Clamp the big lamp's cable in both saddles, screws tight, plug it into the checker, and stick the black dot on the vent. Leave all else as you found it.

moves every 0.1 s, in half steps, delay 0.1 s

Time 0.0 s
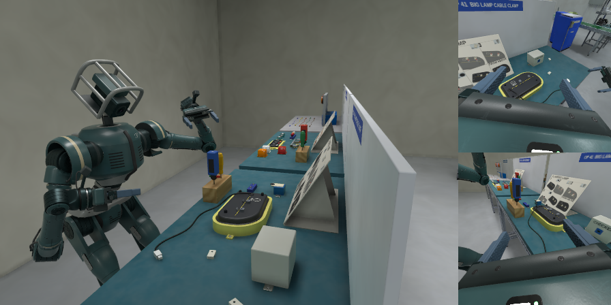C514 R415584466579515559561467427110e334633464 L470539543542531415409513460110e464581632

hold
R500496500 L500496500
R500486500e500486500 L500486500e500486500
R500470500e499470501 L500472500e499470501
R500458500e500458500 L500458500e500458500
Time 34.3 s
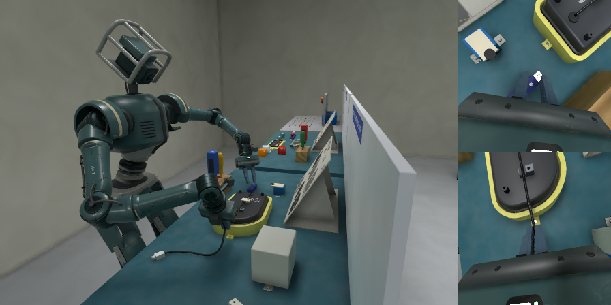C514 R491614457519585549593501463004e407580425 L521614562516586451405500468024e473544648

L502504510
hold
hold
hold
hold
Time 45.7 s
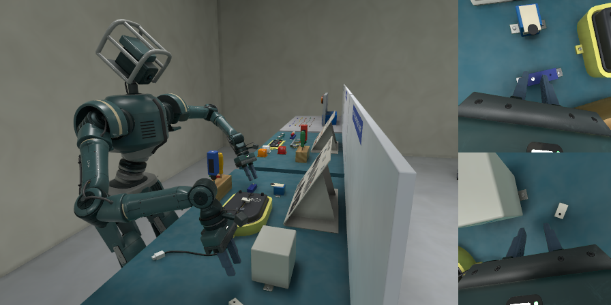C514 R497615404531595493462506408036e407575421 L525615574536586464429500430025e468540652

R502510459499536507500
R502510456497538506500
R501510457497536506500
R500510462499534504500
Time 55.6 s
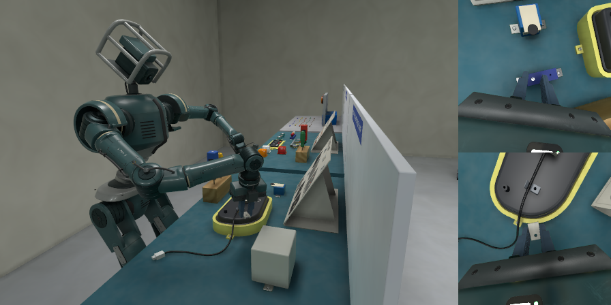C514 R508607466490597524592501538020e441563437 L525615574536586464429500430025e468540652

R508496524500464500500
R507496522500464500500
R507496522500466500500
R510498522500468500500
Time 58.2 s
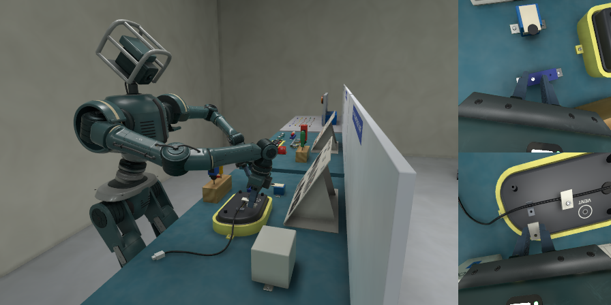C514 R514606481475596509536500593020e455554456 L525615574536586464429500430025e468540652

R476504511487500505500e496510499
R469504513483500506500e498502496
R465506514479500508500e503494500
R467504513479500508500e503488500
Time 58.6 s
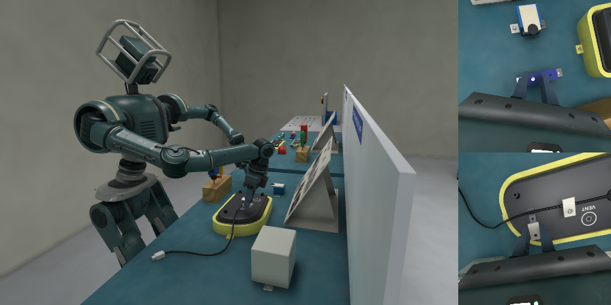C514 R509607483472596501536509593020e454556456 L524615574536586464429500430025e468540652

R471506511483500506500e503494503
R476508508487500505500e503496503
R486510506e503494500
R494510500e501496496
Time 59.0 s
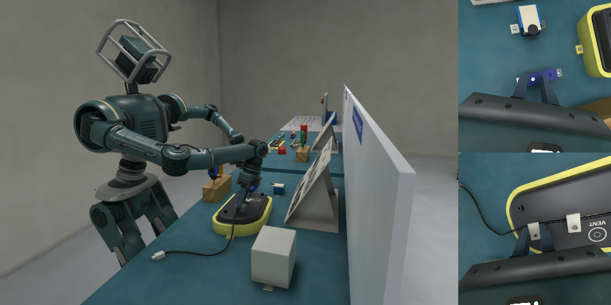C514 R503609486467594488535524591020e455554456 L525615574536586464429500430025e468539652

R498508496503500500500e497500492
R498506496507500498500e495498485
R500504497515500495500
R500504497519500493500
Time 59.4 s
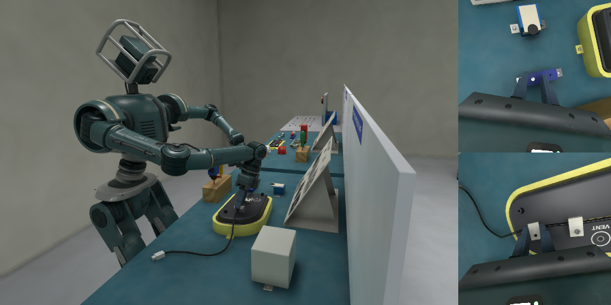C514 R502610485469595491536520591020e454553453 L525615574536586464429500430025e468540652

R501506499521500492500
R501506499521500492500
R501502499517500494500
R500502500511500497500
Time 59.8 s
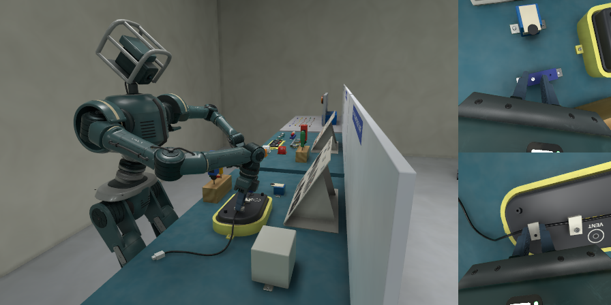C514 R503611485474596506536504593020e450556447 L525615574536586464429500430025e468540652

hold
hold
hold
hold
hold
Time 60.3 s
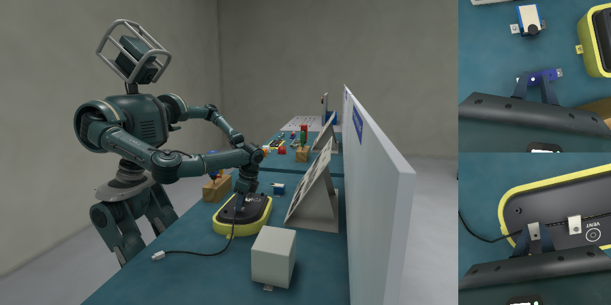C514 R503611485475596509536500593020e449556446 L525615574536586464429500430025e468540652

L501506499
L503512497
L503520497
L503522500501500501500
L501520501
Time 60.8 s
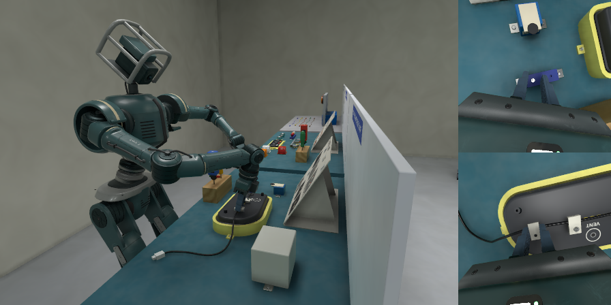C514 R503611485475596509536501593020e449556446 L525618573536586464429500430025e469541651

L500514500
hold
L500502500
hold
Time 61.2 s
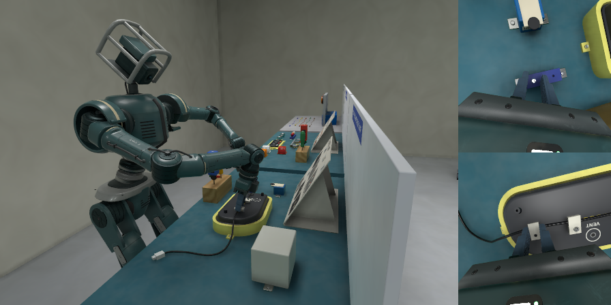C514 R503611485475596509536501593020e449556446 L525620573535586464429500430025e469542651

L500500500500500500483
hold
hold
hold
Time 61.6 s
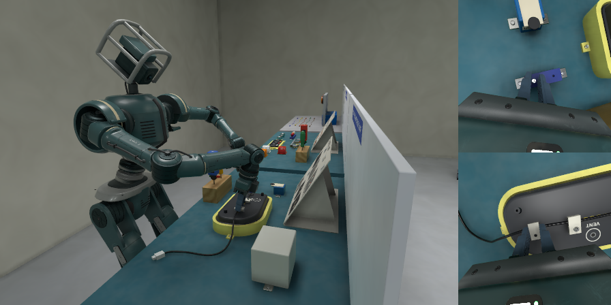C514 R503611485475596509536501593020e449556446 L525620573535586464429500430010e469542651

hold
hold
R499500499501500499512 L501490499
L503478500
R500500500 L501462501
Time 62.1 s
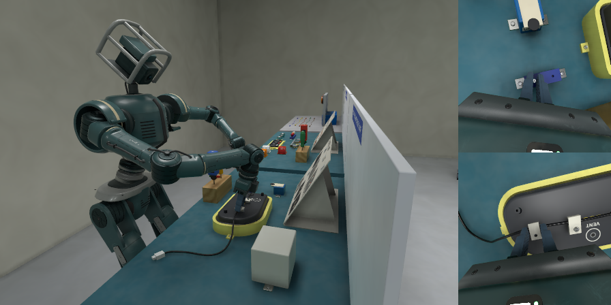C514 R502611485476597510536500593033e449556445 L525618573535586464429500430008e469541651

R501498501 L500454497
R501486501 L506448484500498500500
R500472500500502500500 L513446468500496500500
R500450497500506500500 L520446445499494501500
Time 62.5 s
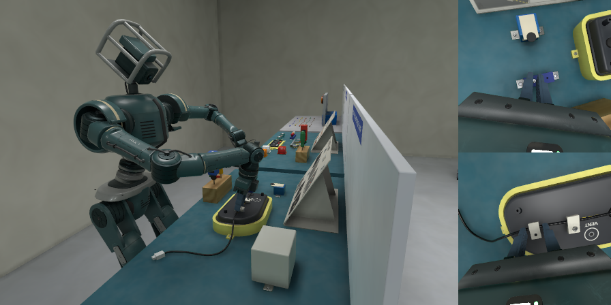C514 R503609485476597510536500593032e449556446 L526609571536586465430500429008e468539652

R497436494501512501500 L525446425500492500500
R492438490503522500500e491472471 L528446415500490500500e564514444
R489450485503530500500e484472461 L531442412500488500500
R488458484504534498500e478480459 L531440412500488500500
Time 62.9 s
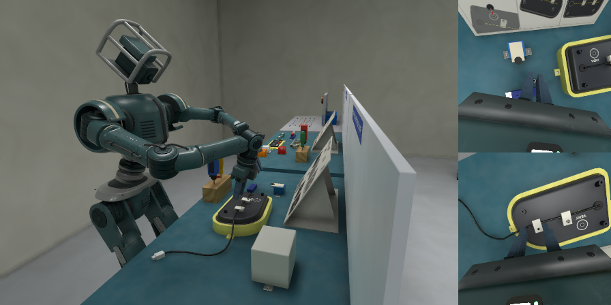C514 R501596483478596515550498587032e448549439 L532596554538587467435499424008e482542640

R488458484506536500500e478484461 L530442411500490500500
R489456482506538500500e476492464 L531442412499490499500
R489456482506538500500e476494467 L530444411499488499500
R488456484506538500500e477490469 L524448408500488500500
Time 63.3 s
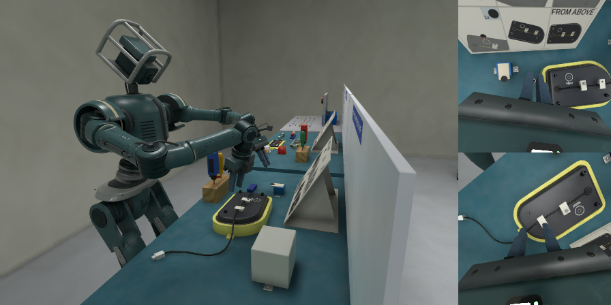C514 R499588480483596522569495572032e444547433 L538585537540586469440499420008e492543628

R491456483504538498500 L512458406500488500500
R489456482504536498500 L483486412501488499500
R489456482506536500500 L455516419501488499500
R491456481506538500500 L437538427500488500500
